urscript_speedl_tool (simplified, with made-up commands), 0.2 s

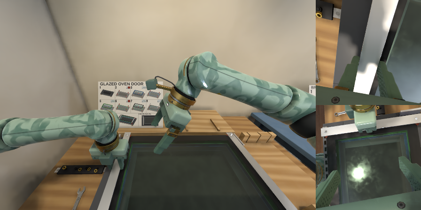R -3 241 237, -47 88 -6, -11 0 99, 100. L -160 404 234, 0 100 0, 100 0 1, 31. Base. Head 0 30. Camera 535, 0 50 87, 100 0 0

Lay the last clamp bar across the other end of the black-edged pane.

right: speedl(in_tool([0.000, 0.000, 0.000, 0.00, 0.00, 0.00]), a=5)
right: rq_move(22)
left: speedl(in_tool([-0.001, 0.000, 0.027, 0.00, 0.00, 0.00]), a=5)
left: rq_move(254)
set_base([0.000, 0.000, 0.00])
set_head([0.00, 0.00])
